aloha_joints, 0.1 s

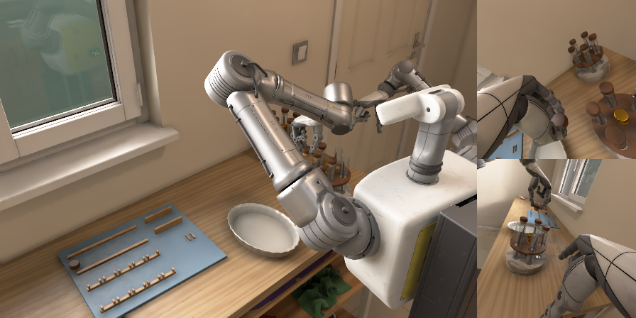R joints 37 65 -5 95 119 -96 -28, 560 -367 1025, -24 28 -93, 35 92 18, 73, tips 9 -10 133, 16 112 134, 7 47 80, -11 43 71. L joints 123 39 -93 132 83 -82 130, 491 -38 1084, -3 0 -100, -98 -21 2, 20, tips 15 -30 134, 26 -67 136, 6 -67 135, -11 -46 61. Torso joints 669. Base. Camera -424 741 1799, 73 -42 -54, -51 -86 -1
[2.141, 0.682, -1.616, 2.304, 1.457, -1.438, 2.265, 0.20, 0.015, -0.030, 0.134, 0.026, -0.067, 0.136, 0.006, -0.067, 0.135, -0.011, -0.046, 0.061, 0.649, 1.130, -0.084, 1.655, 2.081, -1.672, -0.492, 0.70, 0.009, -0.010, 0.133, 0.016, 0.112, 0.134, 0.007, 0.047, 0.080, -0.011, 0.043, 0.071, 0.669, 0.000, 0.000, 0.000]

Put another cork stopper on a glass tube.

[2.169, 0.567, -1.551, 2.218, 1.457, -1.394, 2.161, 0.05, 0.018, -0.054, 0.127, 0.023, -0.052, 0.131, 0.006, -0.058, 0.131, -0.011, -0.045, 0.061, 0.650, 1.130, -0.083, 1.655, 2.082, -1.672, -0.491, 0.70, 0.008, -0.010, 0.133, 0.016, 0.112, 0.134, 0.007, 0.046, 0.079, -0.011, 0.043, 0.071, 0.668, 0.000, 0.000, 0.000]
